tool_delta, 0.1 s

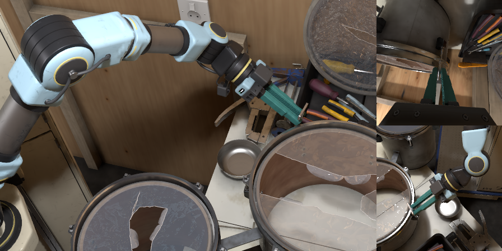R 90 1057 819, 71 54 -45, 49 7 87, 10. Camera 1294, -11 79 61, 99 13 0

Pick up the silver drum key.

R504499499499498503490
